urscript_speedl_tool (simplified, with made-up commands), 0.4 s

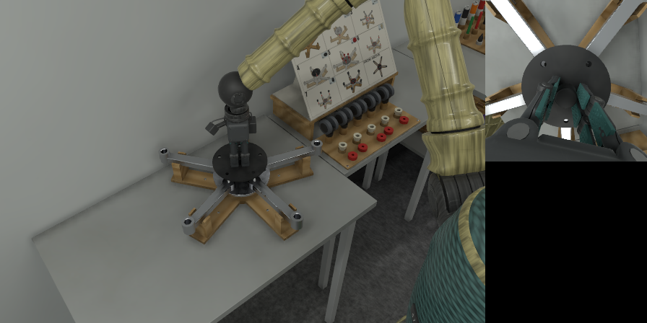R -48 896 914, 0 100 0, -5 0 100, 34. Camera 1033, -3 71 70, 100 4 0

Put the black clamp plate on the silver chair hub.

speedl(in_tool([-0.002, 0.000, 0.007, 0.00, 0.00, 0.00]), a=5)
rq_move(201)
